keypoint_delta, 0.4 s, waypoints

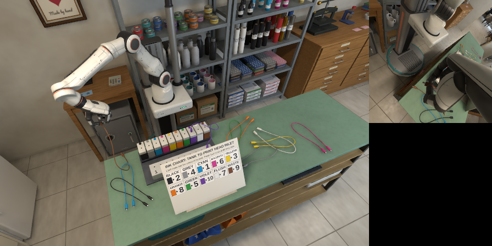R -526 817 787, -14 98 -17, 78 21 59, 0, tips 25 52 154, 26 78 157, 9 64 90, -14 60 80, -31 60 72. Base. Camera 1960, -5 73 69, 100 7 0

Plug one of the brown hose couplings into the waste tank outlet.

R503432527502486456510492459t502522488i505478486m500500500r500500500l501500500
